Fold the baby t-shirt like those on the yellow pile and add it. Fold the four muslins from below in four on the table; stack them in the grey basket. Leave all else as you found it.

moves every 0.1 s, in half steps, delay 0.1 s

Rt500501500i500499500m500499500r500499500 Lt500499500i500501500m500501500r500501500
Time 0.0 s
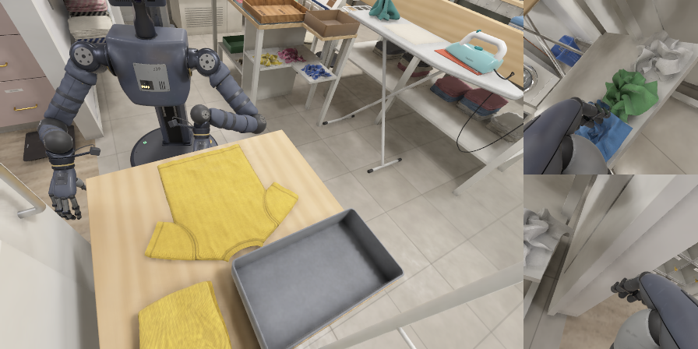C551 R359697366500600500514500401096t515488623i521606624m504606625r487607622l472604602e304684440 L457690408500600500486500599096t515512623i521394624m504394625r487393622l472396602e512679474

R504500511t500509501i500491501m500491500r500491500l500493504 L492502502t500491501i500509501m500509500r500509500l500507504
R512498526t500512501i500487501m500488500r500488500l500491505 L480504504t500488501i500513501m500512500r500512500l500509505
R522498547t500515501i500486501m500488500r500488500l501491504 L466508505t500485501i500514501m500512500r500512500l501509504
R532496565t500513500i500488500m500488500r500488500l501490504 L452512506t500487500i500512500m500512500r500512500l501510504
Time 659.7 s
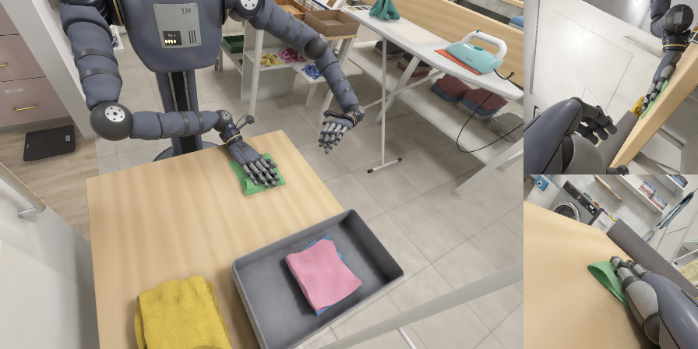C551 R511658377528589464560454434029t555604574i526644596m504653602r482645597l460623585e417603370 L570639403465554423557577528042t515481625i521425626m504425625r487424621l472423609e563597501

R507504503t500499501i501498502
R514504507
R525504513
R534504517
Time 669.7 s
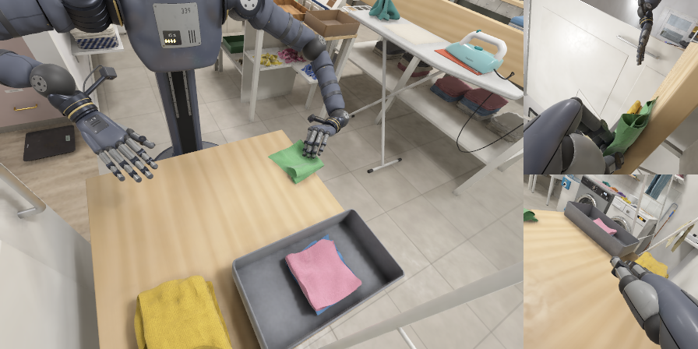C551 R431619354527596499573479435030t555604574i527644597m505653602r482645597l460623585e321570388 L553641394465554424557577528000t516465623i521451625m504452625r487453622l472451609e562598501

Lt505463481
Lt505462481m502513494
Lt505462480
hold
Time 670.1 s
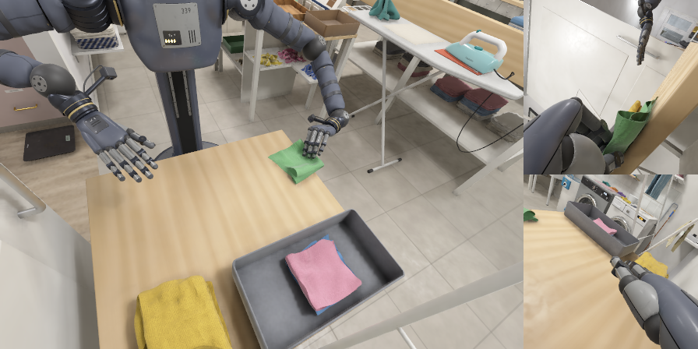C551 R431619354527596499573479435030t555604574i527644597m505653602r482645597l460623585e321570388 L553641394465554424557577528000t516465623i521450626m503452625r487453622l472451609e562598501

Lm501514492
L500502500
L498492498503500493500
L495478497505500487500
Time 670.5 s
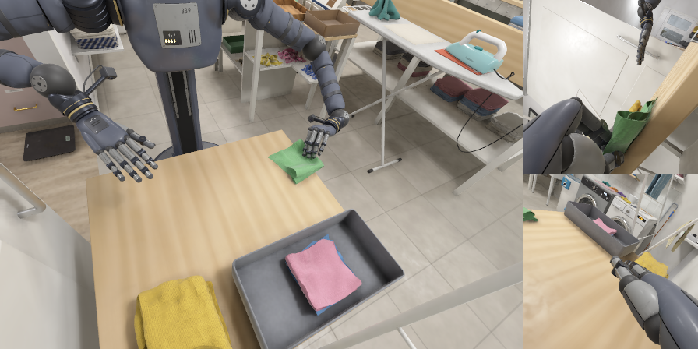C551 R431619354527596499573479435030t555604574i527644597m505653602r482645597l460623585e321570388 L553640394465555424558577529000t516464623i521450626m504452626r487453622l472451609e562598501

L493464495510500480500
L490454492513500475500
L486448491513500473500
L483450489513500473500
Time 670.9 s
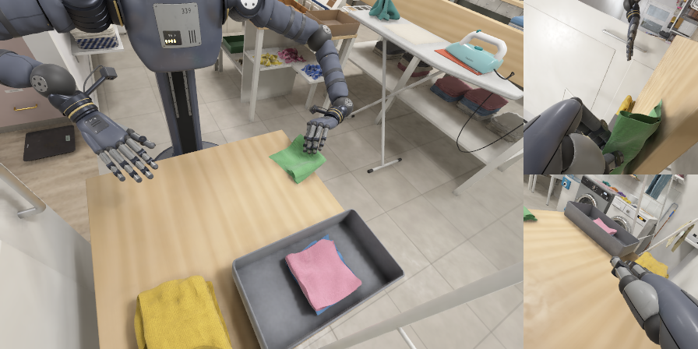C551 R431619354527596500573479435030t555604574i527644597m505653602r482645597l460623585e321570388 L552633393475565428569564534000t516464623i521450626m504451626r487453622l472451609e565590504

L481452488513500473500
L483452485513500473500
L487452486513500475500t505462480
L493448487513500473500
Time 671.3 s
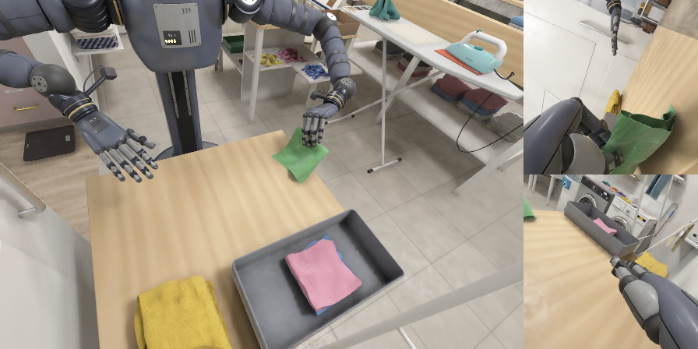C551 R431619354527596499573479435030t555604574i527644597m505653602r482645597l460623585e321570388 L549623390489575435580545540000t516464623i521450626m504451626r487453622l472451609e567580505

L499438486513500473500
L504432481513500473500
L509440476513500473500
L517452472511500473500
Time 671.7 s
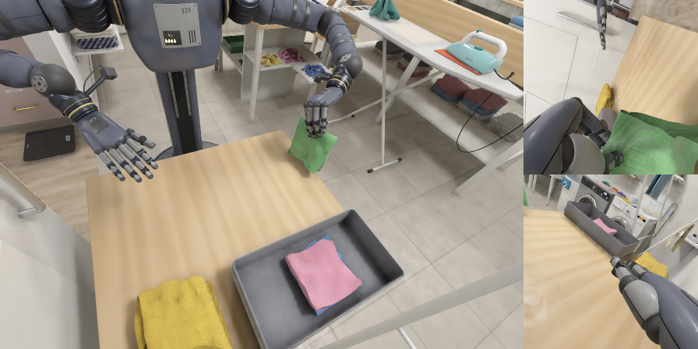C551 R431619354527596499573479435030t555604574i527644597m505653602r482645597l460623585e321570388 L549610387505582443587524543000t516464623i521450626m504451627r487453622l472451609e569574502

L522470469507498482500
L524486467504498491500
L527496464503500495500
L530496459501500496500
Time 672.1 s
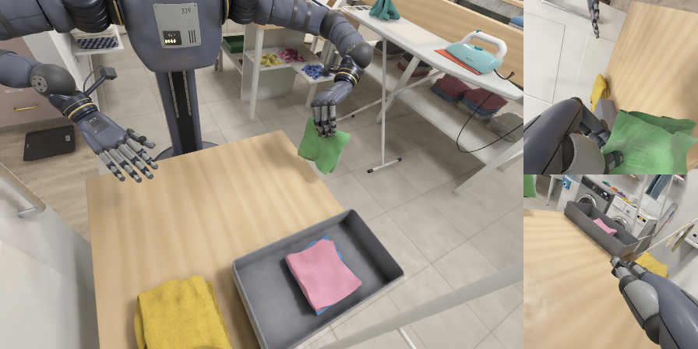C551 R431619354527596499573479435030t555604574i527644597m505653602r482645597l460623585e321570388 L554605381515583447589512545000t516464623i521450626m504451627r487453622l472451609e570574493

L535496454501500494500
L539496451503500493500
L542498448503500495500
L546498446501500496500
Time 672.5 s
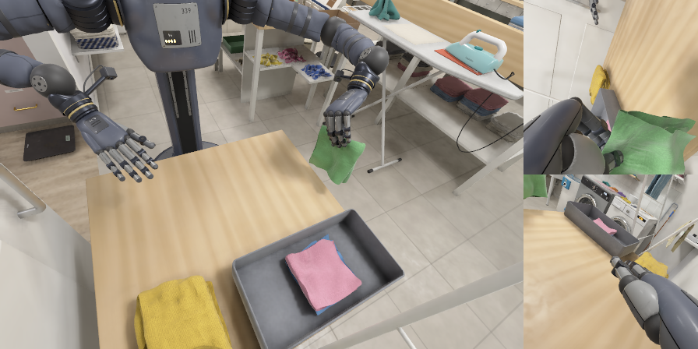C551 R431619354527596499573479435030t555604574i527644597m505653602r482645597l460623585e321570388 L563604370518584448589508544000t516464623i521450626m504451627r487453622l472451609e570575482

L551498440501500496500
L551498440503500495500
L541498451501500496500
L530498465501500496500
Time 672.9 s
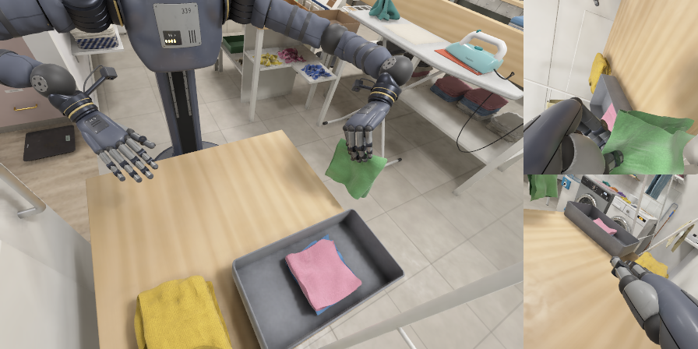C551 R431619354527596499573479435030t555604574i527644597m505653602r482645597l460623585e321570388 L572604359520584450590505544000t516464623i521450626m504451627r487453622l472451609e568576467

L517498484
hold
hold
L500500500
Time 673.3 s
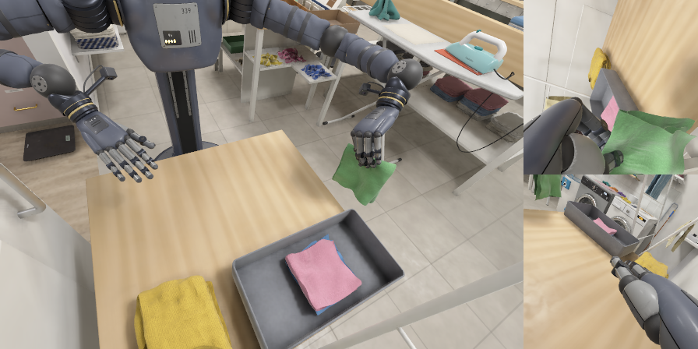C551 R431619354527596499573479435030t555604574i527644597m505653602r482645597l460623585e321570388 L576603355521584450590504544000t516464623i521450626m504451627r487453622l472451609e566575460

hold
hold
hold
hold
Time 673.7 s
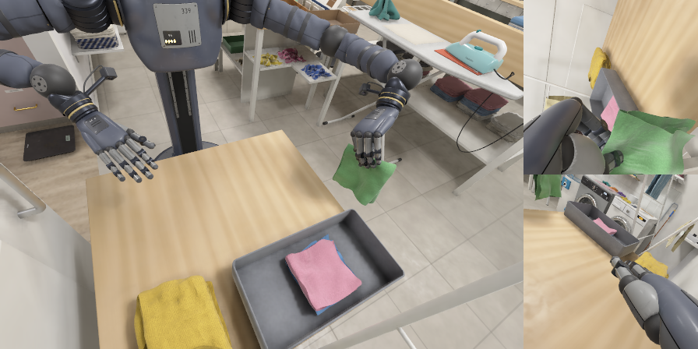C551 R431619354527596500573479435030t555604574i527644597m505653602r482645597l460623585e321570388 L576603355521584450590504544000t516464623i521450626m504451627r487453622l472451609e566575460

hold
hold
hold
hold
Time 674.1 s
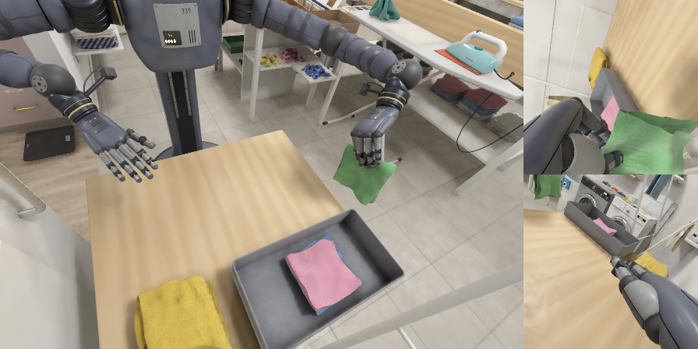C551 R431619354527596500573479435030t555604574i527644597m505653602r482645597l460623585e321570388 L576603355521584450590504544000t516464623i521450626m504451627r487453622l472451609e566575460

hold
B505500500
B518500500
B534500500
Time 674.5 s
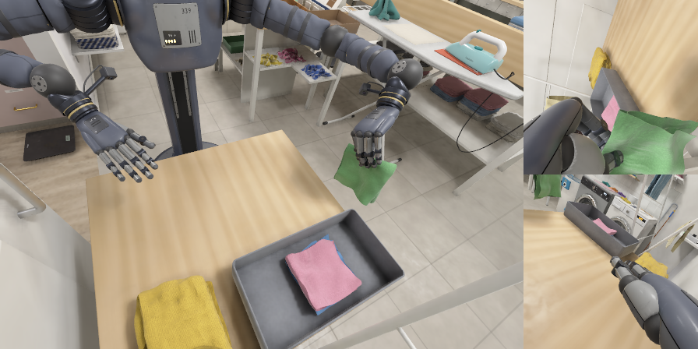C551 R431618353527596499573479435030t555604574i527644597m505653602r482645597l460623585e322570387 L577603354522584450590504544000t516464623i521450626m504451627r487453622l472451609e567575460

B546500500
B550500500
B545500500
B533500500
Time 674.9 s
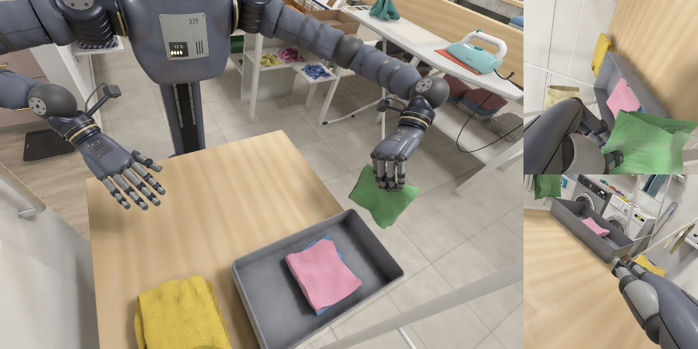C551 R440619335527596500573479435030t555604574i527644597m505653602r482645597l460623585e329570372 L586604335521584450590504544000t516464623i521450626m504451627r487453622l472451609e574575444

B516500500
hold
hold
hold
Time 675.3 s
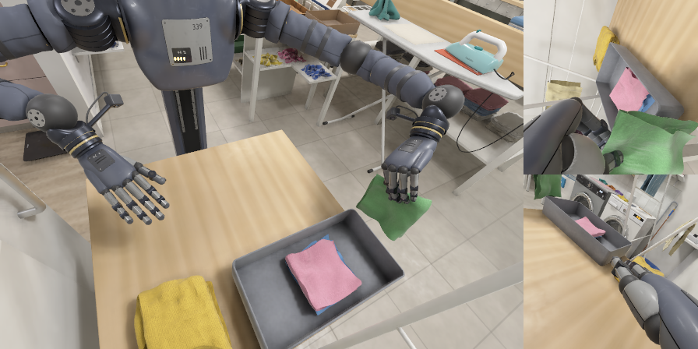C551 R443619330527596500573479435030t555604574i527644597m505653602r482645597l460623585e333570364 L588603331521584450590504544000t516464623i521450626m504451627r487453622l472451609e578575436

hold
hold
hold
hold
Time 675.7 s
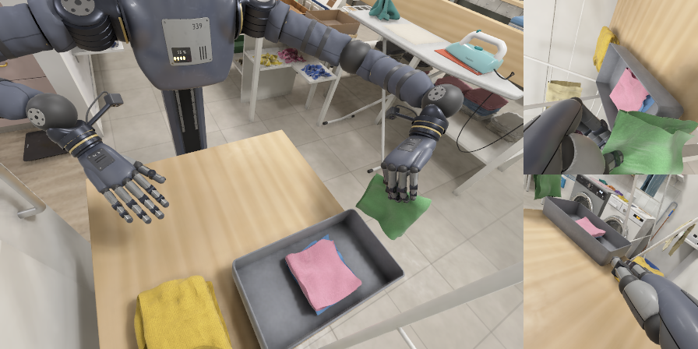C551 R443619330527596500573479435030t555604574i527644597m505653602r482645597l460623585e333570364 L588604330521584450590504544000t516464623i521450626m504451627r487453622l472451609e578575436

hold
hold
hold
hold
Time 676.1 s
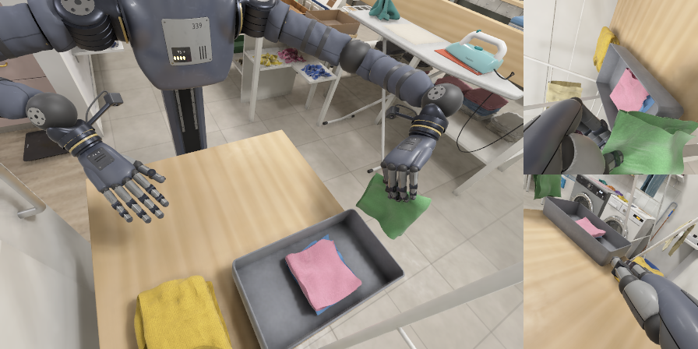C551 R442619330527596500573479435030t555604574i527644597m505653602r482645597l460623585e333570364 L588603331521584450590504544000t516464623i521450626m504451627r487453622l472451609e578575436

hold
hold
hold
hold
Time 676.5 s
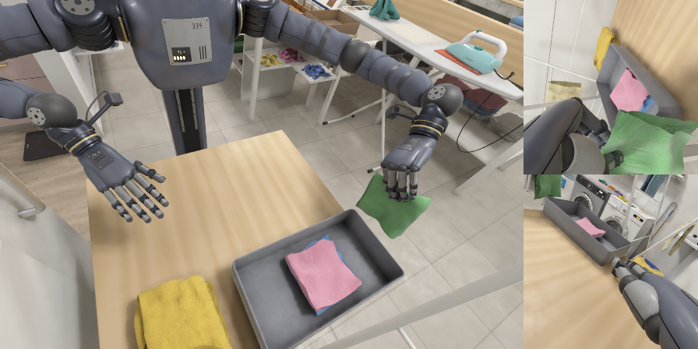C551 R442619330527596500573479435030t555604574i527644597m505653602r482645597l460623585e333570364 L588603331521584450590504544000t516464623i521450626m504451627r487453622l472451609e578575436

hold
L511502492502500500500
L521506481504500501500
L528514468506500501500
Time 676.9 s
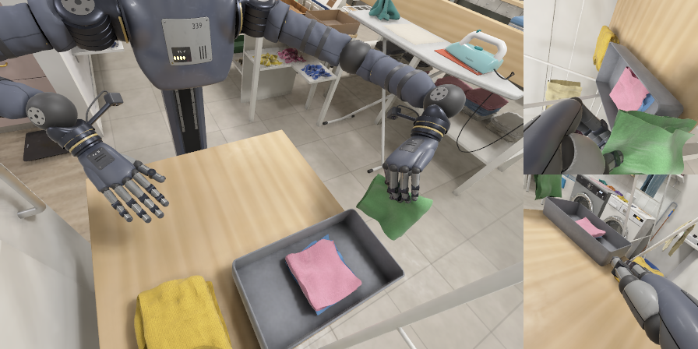C551 R442619330527596499573479435030t555604574i527644597m505653602r482645597l460623585e333570364 L590604330521584451590503544000t516464623i521450626m504451627r487453622l472451609e578575435

L528518457506500501500
L517524452506500499500
L502526453505500495500
L482522463
